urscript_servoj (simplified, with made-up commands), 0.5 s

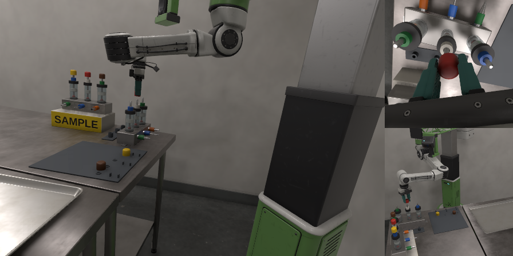R joints -71 78 84 99 -79 -98 -101, 762 162 249, 0 0 -100, -96 27 0, 30. Torso joints 557. Base. Camera -314 545 373, 79 -56 -24, -55 -83 12
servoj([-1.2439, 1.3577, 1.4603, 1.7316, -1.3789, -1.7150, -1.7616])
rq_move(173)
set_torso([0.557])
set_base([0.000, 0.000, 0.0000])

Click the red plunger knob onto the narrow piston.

servoj([-1.2337, 1.3609, 1.4644, 1.7211, -1.3788, -1.7060, -1.7620])
rq_move(205)
set_base([0.000, 0.000, -0.0002])
